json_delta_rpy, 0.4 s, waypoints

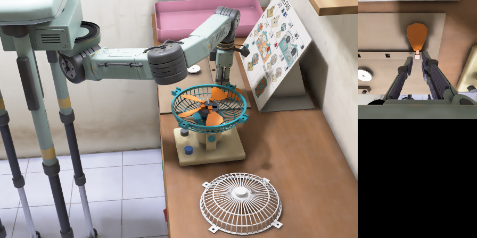R 662 108 66, -7 -1 -100, 8 -100 0, 22. Base. Camera 578 -1473 1084, -3 81 -59, 100 2 -3

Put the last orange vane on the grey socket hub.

{"arm": {"position": {"x": -0.3, "y": 0.2, "z": -21.4}, "rotation": {"roll": 0.1, "pitch": 0.0, "yaw": 0.1}}}
